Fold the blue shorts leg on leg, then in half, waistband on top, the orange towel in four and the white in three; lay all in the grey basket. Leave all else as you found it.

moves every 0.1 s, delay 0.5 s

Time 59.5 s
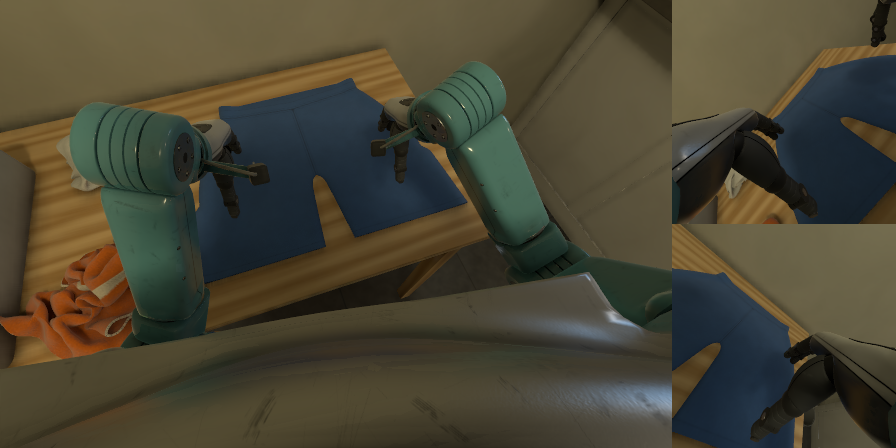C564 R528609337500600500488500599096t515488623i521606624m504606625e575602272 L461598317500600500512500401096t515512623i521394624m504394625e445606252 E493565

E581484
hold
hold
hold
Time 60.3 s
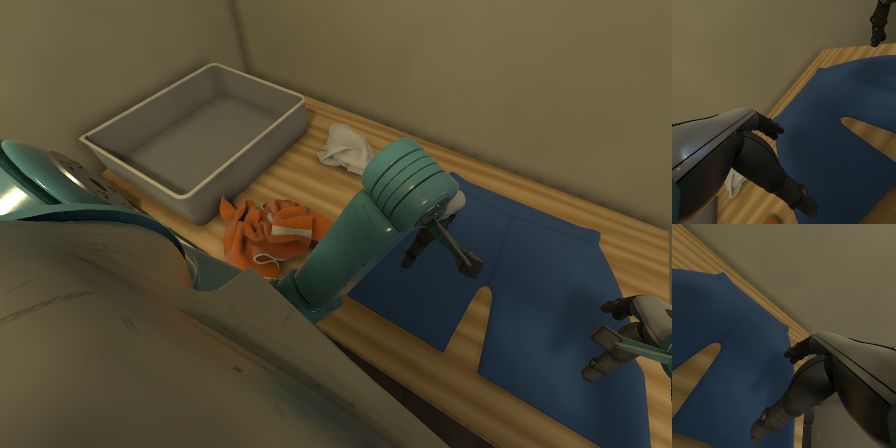C554 R595611276500600500567500574096t515488623i521606624m504606625e577604198 L537601313500600500433500426096t515512623i521394624m504394625e477608284 E542555

B501499498
B503496489
B506490474
B509484459
B512479447
B515476438
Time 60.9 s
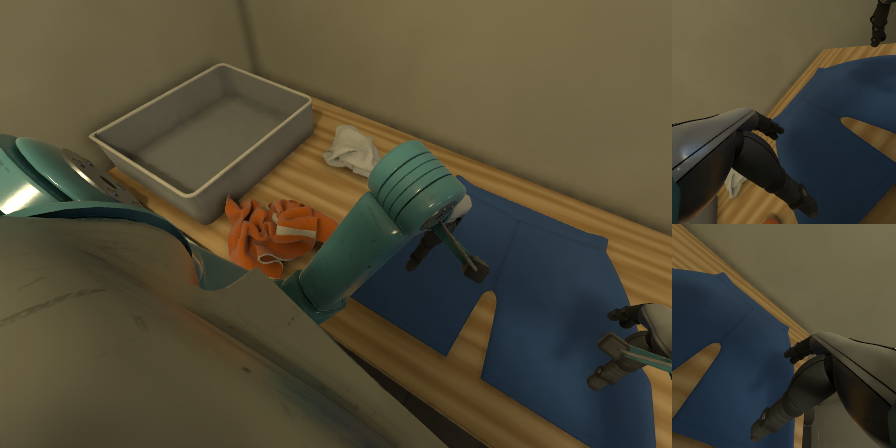C554 R596612275500600500568500573096t515488623i521606624m504606625e577604197 L538601313500600500432500427096t515512623i521394624m504394625e477608284 E543555

B516474432
B516473429
B515473431
B514475436
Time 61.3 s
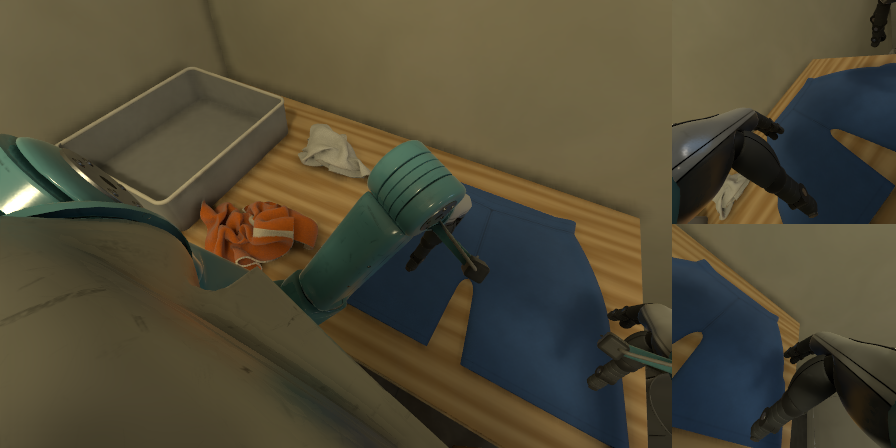C554 R596611274500600500568500573096t515488623i521606624m504606625e576604199 L538601313500600500432500427096t515512623i521394624m504394625e475609284 E543555

B513479444
B511483454
B507488468
B504494483
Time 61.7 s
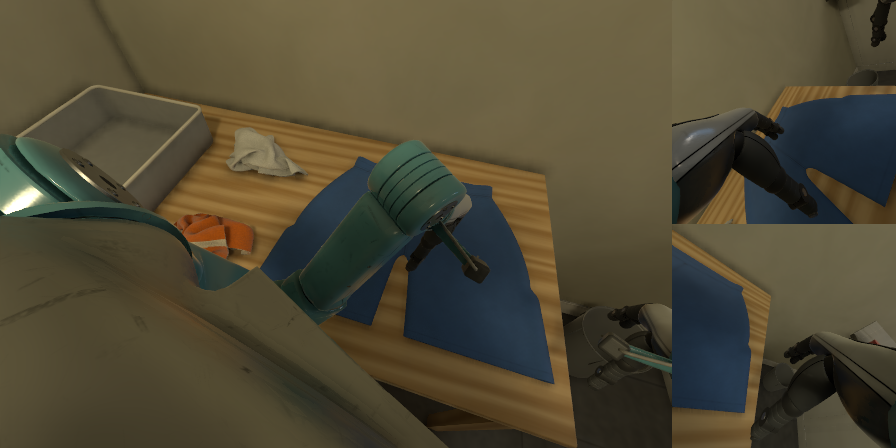C554 R596612274500600500568500573096t515488623i521606624m504606625e575604199 L538601313500600500432500427096t515512623i521394624m504394625e474608284 E543555

hold
hold
hold
hold
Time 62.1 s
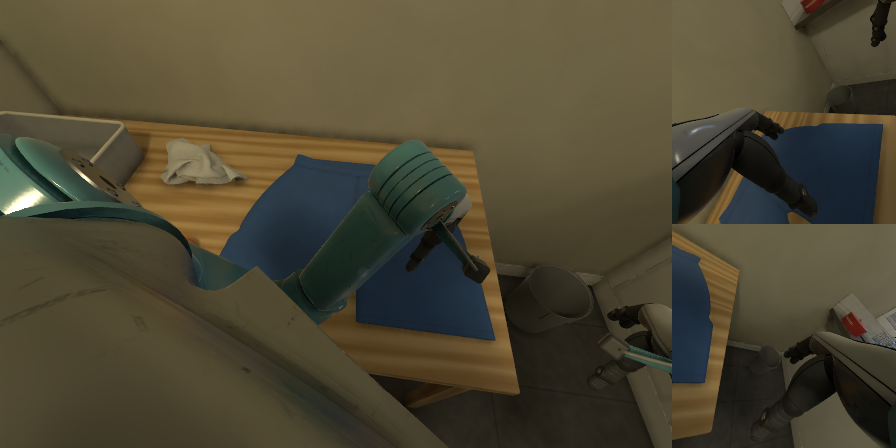C554 R596612275500600500568500573096t515488623i521606624m504606625e576604198 L537601313500600500432500427096t515512623i521394624m504394625e476608284 E543555

hold
hold
hold
R500502500 L500502500
